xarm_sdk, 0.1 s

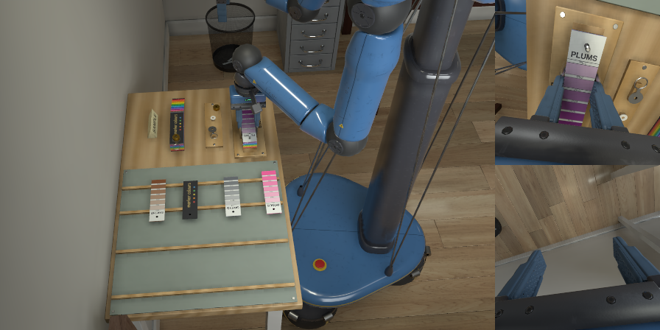R 448 -455 94, 0 0 -100, 0 100 0, 94. L 337 18 43, 0 0 -100, 99 15 0, 38. Base. Camera 260 1079 1121, 5 -64 -77, -100 -6 -1
right.set_servo_cartesian([447.8, -454.7, 93.7, 180.0, 0.0, -180.0])
right.set_gripper_position(850)
left.set_servo_cartesian([337.1, 18.1, 43.2, -179.9, -0.3, 98.4])
left.set_gripper_position(342)
base.move(0.0, 0.0, 0.0)

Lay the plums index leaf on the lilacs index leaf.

left.set_servo_cartesian([337.1, 18.0, 43.5, -179.9, -0.3, 98.4])
left.set_gripper_position(477)
base.move(0.0, 0.2, 0.0)
